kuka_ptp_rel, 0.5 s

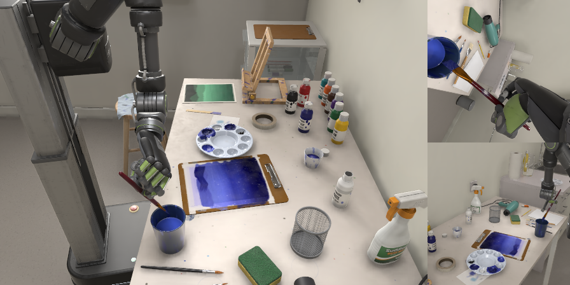R joints 143 12 -39 137 62 51 -70, 191 -503 992, -67 -56 -50, 64 -77 1, 1, tips 19 38 96, 22 60 96, 7 51 61, -12 48 55, -26 46 51. Torso joints 838. Camera 260 -998 1488, 14 78 -61, 98 -18 0

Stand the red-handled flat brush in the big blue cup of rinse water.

PTP_REL {A1 -14.88, A2 11.28, A3 9.35, A4 -9.17, A5 -2.65, A6 6.32, A7 9.36}
GRIP(0.4)
